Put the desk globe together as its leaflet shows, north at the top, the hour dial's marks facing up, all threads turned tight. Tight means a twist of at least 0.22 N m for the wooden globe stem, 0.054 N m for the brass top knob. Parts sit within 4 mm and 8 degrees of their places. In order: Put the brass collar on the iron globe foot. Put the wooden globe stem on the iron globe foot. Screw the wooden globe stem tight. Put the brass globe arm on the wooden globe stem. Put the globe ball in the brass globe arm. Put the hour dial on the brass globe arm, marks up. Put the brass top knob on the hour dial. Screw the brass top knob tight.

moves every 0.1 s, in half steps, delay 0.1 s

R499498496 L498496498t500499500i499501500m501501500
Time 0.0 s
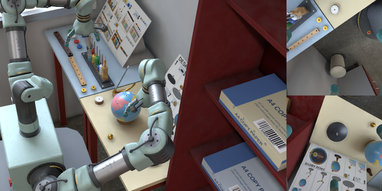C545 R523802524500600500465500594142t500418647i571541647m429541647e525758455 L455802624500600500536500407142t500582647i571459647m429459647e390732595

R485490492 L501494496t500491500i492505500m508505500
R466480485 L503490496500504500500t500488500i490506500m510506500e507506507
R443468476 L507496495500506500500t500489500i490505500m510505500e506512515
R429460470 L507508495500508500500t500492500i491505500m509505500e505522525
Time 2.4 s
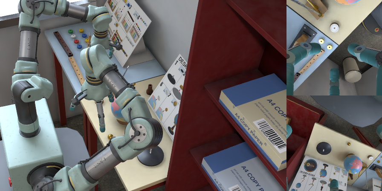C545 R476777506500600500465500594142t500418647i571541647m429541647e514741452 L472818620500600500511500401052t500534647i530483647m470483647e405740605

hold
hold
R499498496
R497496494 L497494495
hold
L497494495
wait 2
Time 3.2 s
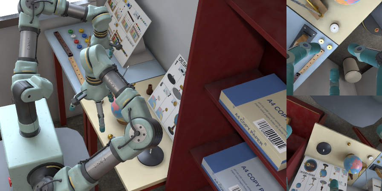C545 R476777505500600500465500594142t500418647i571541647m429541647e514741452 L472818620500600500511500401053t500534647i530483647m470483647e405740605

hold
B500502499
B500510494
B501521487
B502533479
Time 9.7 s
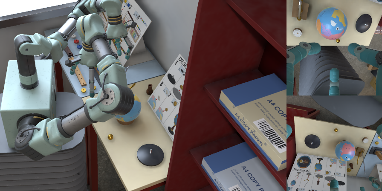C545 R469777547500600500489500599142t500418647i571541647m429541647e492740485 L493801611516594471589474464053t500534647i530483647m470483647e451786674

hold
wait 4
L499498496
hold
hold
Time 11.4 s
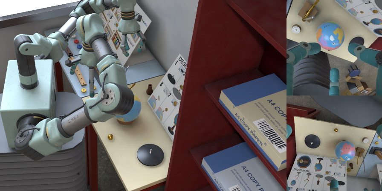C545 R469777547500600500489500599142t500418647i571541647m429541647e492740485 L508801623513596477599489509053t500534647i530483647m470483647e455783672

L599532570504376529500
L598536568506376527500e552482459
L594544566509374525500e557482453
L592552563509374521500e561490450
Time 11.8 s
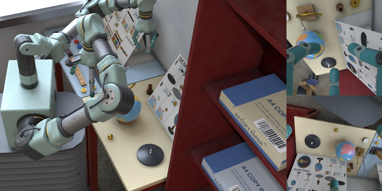C545 R469777547500600500489500599142t500418647i571541647m429541647e492740485 L525806635508599485571505570053t500534647i530483647m470483647e462781667

L588566561512378518500e562506448
L581582556512384514500e566528449
L568598546512394512500
L554610536511406508500
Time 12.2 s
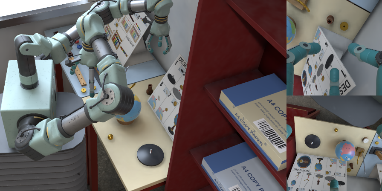C545 R469777547500600500489500599142t500418647i571541647m429541647e492740485 L540817646503600494509506599053t500534647i530483647m470483647e472780659

L535622523509434505500e531568478
L518628513506462501500
L505632505
L500632500
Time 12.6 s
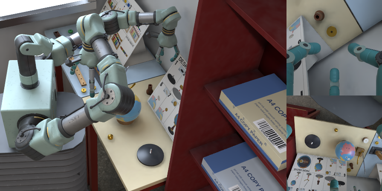C545 R469777547500600500489500599142t500418647i571541647m429541647e492740485 L547836651499600500466500594053t500534647i530483647m470483647e478791655

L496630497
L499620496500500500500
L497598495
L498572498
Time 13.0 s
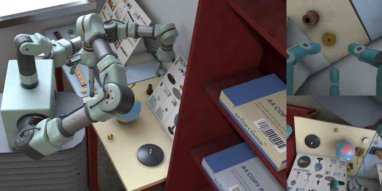C545 R469777547500600500489500599142t500418647i571541647m429541647e492740485 L547858652500600500464500593053t500534647i530483647m470483647e477804656

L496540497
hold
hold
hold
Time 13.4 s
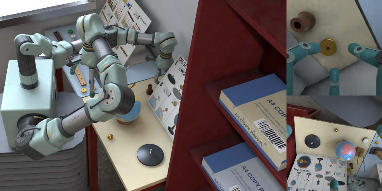C545 R469777547500600500489500599142t500418647i571541647m429541647e492740485 L547868651499600500464500593053t500534647i530483647m470483647e477810656

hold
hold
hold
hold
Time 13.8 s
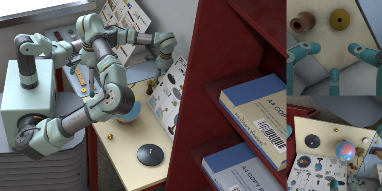C545 R469777547500600500489500599142t500418647i571541647m429541647e492740485 L547868652500600500464500593053t500534647i530483647m470483647e477810656

hold
L494484499500502500500
L488472502500506500500
L466462509500512498500
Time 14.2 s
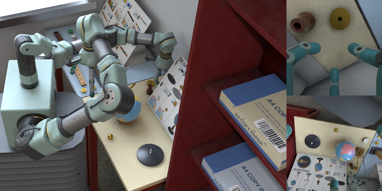C545 R469777547500600500489500599142t500418647i571541647m429541647e492740485 L547867652499600500464500593053t500534647i530483647m470483647e477810656

L445464519500518498500
L430484527500522500500
L430506527500522500500
L449526517500518502500
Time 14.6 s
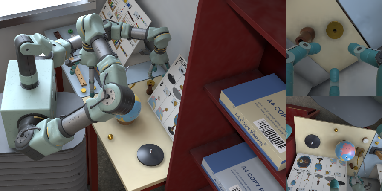C545 R469777547500600500489500599142t500418647i571541647m429541647e492740485 L539863655500600500474500597053t500534647i530483647m470483647e470807663

L471530508
L490522501500506500500
hold
hold
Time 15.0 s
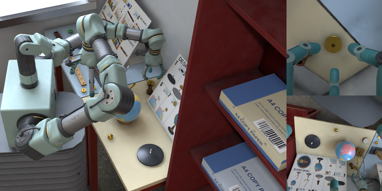C545 R469777547500600500489500599142t500418647i571541647m429541647e492740485 L534868657500600500480500598053t500534647i530483647m470483647e464810667

L496498497
hold
hold
L498500498
L498504498
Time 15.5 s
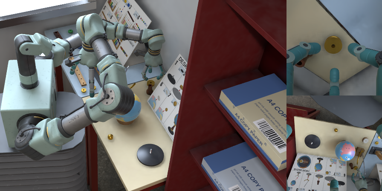C545 R469777547500600500489500599142t500418647i571541647m429541647e492740485 L534868657500600500481500598053t500534647i530483647m470483647e464810667

L496508497
L494510497
L494510497
L494510497
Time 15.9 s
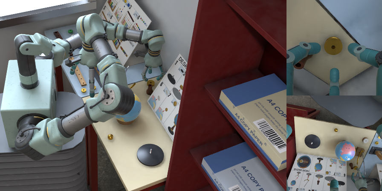C545 R469777547500600500489500599142t500418647i571541647m429541647e492740485 L534870657500600500481500598053t500534647i530483647m470483647e464811667

L496512497
L496512497
L496512497
L496512497
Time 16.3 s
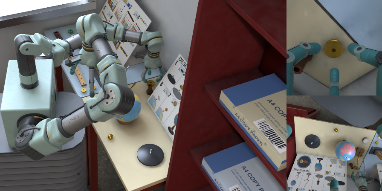C545 R469777547500600500489500599142t500418647i571541647m429541647e492740485 L533872657500600500481500598053t500534647i530483647m470483647e463812667

L496512497
L496510497
L496510497
L498510498
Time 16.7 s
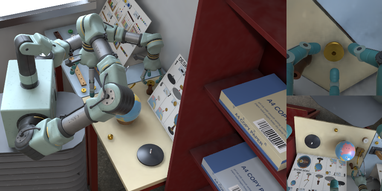C545 R469777547500600500489500599142t500418647i571541647m429541647e492740485 L533875657500600500481500598053t500534647i530483647m470483647e463814667

L498512498
L498512498
L498512498
L498512498
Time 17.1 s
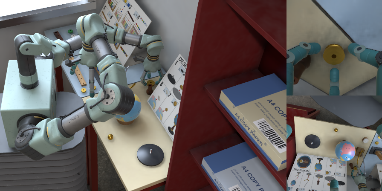C545 R469777547500600500489500599142t500418647i571541647m429541647e492740485 L533877657500600500481500598053t500534647i530483647m470483647e463815667

L498512498
L496512497
L496512497
L498496498
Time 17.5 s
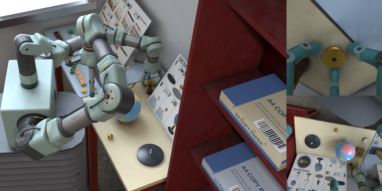C545 R469777547500600500489500599142t500418647i571541647m429541647e492740485 L533880657500600500481500598053t500534647i530483647m470483647e463816666

Li500499500m500499500
Li500499500
hold
hold
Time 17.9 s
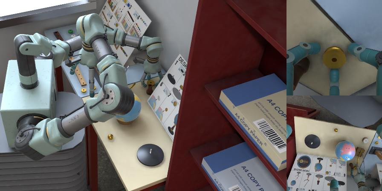C545 R469777547500600500489500599142t500418647i571541647m429541647e492740485 L533880657500600500481500598053t500534647i530483647m470483646e463816666

hold
Lt500499500m501500500
Lt500494500i496502500m504502500
hold
L498494498t500494500i496502500m504502500
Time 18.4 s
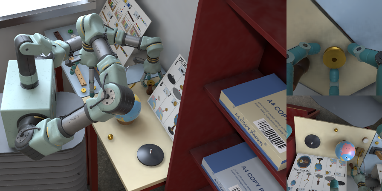C545 R469777547500600500489500599142t500418647i571541647m429541647e492740485 L533880657500600500481500598050t500533647i529483646m471483646e463816666

Lt500494500i496502500m504502500
Lt500494500i496502500m504502500
Lt500494500i496502500m504503500
Lt500500499i496503500m500501500
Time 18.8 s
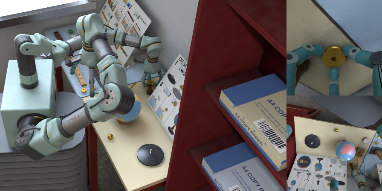C545 R469777547500600500489500599142t500418647i571541647m429541647e492740485 L533879657500600500481500598038t500525647i524486646m476485647e463816666

Lt500498499i499501500m501502499
Lt500492497i493504497m508505497
Lt500488496i489506495m514508495
Lm513508495
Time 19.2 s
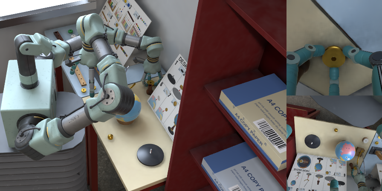C545 R469777547500600500489500599142t500418647i571541647m429541647e492740485 L533879657500600500481500598036t500524647i523487647m476486647e463816666

hold
Li490507495
hold
hold
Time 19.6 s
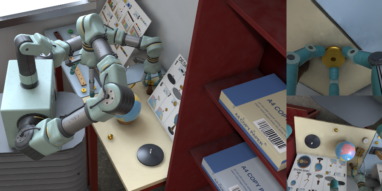C545 R469777547500600500489500599142t500418647i571541647m429541647e492740485 L533879657500600500481500598034t500523647i522487646m477486647e463816666

hold
hold
L496496499
hold
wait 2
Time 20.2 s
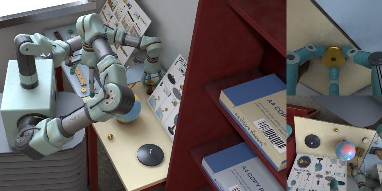C545 R469777547500600500489500599142t500418647i571541647m429541647e492740485 L533879657500600500481500598034t500523647i522487646m477486647e463816666

hold
L498478498i489505496
L499456496
L499418492
L498390486
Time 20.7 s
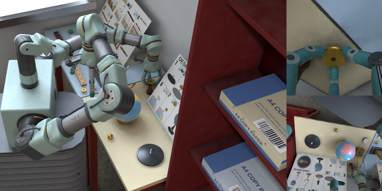C545 R469777547500600500489500599142t500418647i571541647m429541647e492740485 L533876657500600500481500598035t500523647i522487646m476486647e463815667

L498372471500504500500
L498370457500510502500t500490496i489507495m514508494
L499378437500516502500t500488495i487508494m516509493
L497392417500520502500t500487494i486509493m517510492
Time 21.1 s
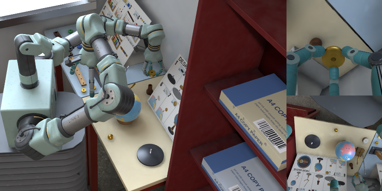C545 R469777547500600500489500599142t500418647i571541647m429541647e492740485 L533856652500600500484500599034t500523647i522487646m477486647e464805668

L498412397500524500500t500486494i485509493m518511492
L496432382500526500500
L496452370500528500500t500487495
L497470362500530500500
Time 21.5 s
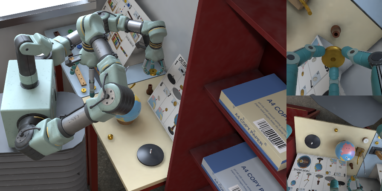C545 R469777547500600500489500599142t500418647i571541647m429541647e492740485 L533842636500600500497500600034t500522646i522487646m477486646e468797664

L498484356500532500500
L498494354500532500500
L496502354500532500500
L496508356500532500500
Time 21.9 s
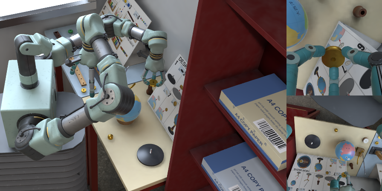C545 R469777547500600500489500599142t500418647i571541647m429541647e492740485 L533840613500600501515499599034t500523646i522487646m477486646e477795656

L496516356498532500500
L498520358498534500500
L498526358498532500500
L497532360500532500500
